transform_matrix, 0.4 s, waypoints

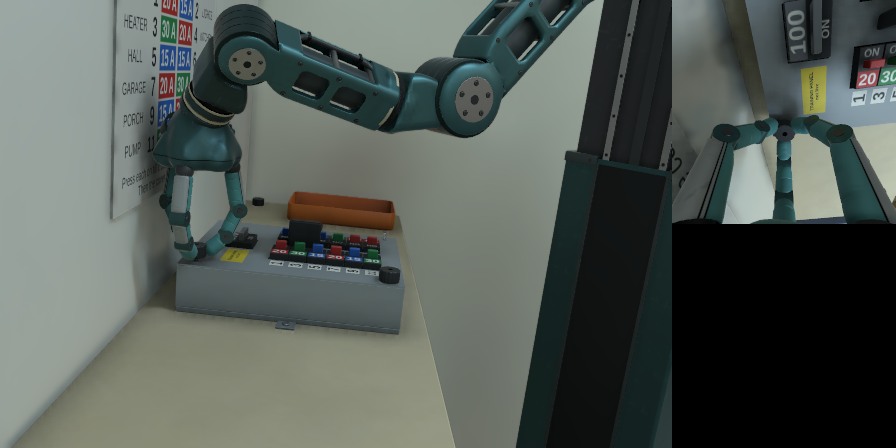R 553 -183 82, -1 1 -100, -22 98 1, 18, tips 0 -17 152, 16 9 152, -15 9 151. Base. Camera 901 513 300, -61 -76 -23, -79 60 10
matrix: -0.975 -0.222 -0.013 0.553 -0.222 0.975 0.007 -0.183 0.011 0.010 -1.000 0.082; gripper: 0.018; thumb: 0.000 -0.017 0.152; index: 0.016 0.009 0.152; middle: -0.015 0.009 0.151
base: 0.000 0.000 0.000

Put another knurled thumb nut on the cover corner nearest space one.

matrix: -0.936 0.351 -0.006 0.553 0.351 0.936 0.011 -0.183 0.010 0.008 -1.000 0.077; gripper: 0.003; thumb: 0.000 -0.005 0.146; index: 0.000 0.000 0.143; middle: 0.000 0.001 0.144
